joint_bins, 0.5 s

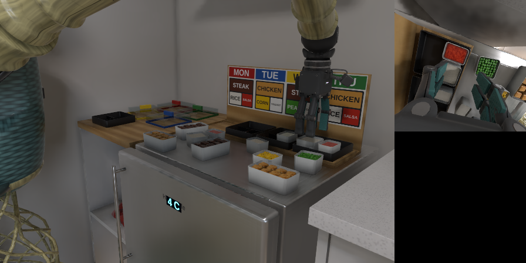R joints 126 51 39 95 -68 -68 -73, 779 -415 95, 1 0 -100, -98 -21 -1, 66. Torso joints 606. Base. Camera 77 -925 315, 53 80 -27, 83 -56 -1

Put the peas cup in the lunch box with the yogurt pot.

143 151 116 149 114 126 112 151 128 128 128 128
